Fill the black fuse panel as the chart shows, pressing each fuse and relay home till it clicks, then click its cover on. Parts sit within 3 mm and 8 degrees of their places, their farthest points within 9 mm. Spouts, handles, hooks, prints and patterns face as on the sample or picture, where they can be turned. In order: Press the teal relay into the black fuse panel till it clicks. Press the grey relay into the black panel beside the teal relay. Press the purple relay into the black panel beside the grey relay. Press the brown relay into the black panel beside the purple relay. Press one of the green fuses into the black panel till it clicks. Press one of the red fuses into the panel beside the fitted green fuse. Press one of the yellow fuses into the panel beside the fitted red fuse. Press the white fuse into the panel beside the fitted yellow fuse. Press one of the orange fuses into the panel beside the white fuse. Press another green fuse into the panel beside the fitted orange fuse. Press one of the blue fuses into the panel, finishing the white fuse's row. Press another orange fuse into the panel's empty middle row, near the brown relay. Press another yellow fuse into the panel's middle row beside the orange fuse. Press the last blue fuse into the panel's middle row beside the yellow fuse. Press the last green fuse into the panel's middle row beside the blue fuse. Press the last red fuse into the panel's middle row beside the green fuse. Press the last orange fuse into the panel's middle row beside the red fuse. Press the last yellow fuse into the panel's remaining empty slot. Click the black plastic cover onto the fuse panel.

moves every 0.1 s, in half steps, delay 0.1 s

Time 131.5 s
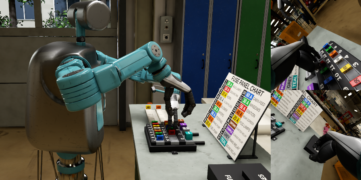C514 R535578491500600500600500506027t515526624i521568626m504568625e464545435 L540616568501600491494509599014t515468624i525440626m504439625e504576657

L496496607497500500500e454492579
L495502611497500500500i499500500e448496576
L496500612497500500500i499500500
L496504612
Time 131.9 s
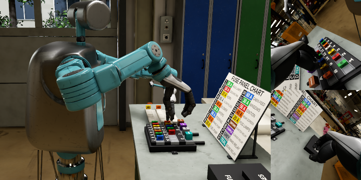C514 R535577491500600500600500506027t515526624i521568626m504568625e464544435 L539615589501599490494511599014t515468624i522439626m504439625e495574673

L496502612497500500500
L495502611
L495502611
L496502610499500502500
